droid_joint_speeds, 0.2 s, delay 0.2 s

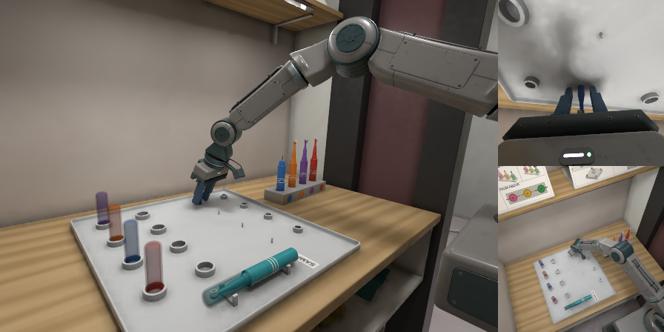R joints -11 62 15 69 -26 28 17, 756 238 24, 39 13 -91, -33 94 0, 33. Torso joints 584. Base. Camera 102 627 284, 73 -65 -21, -66 -75 3

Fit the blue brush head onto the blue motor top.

[0.00, 0.00, 0.00, 0.00, 0.00, 0.00, 0.00, 1.00, 0.000, 0.000, 0.000, 0.00]
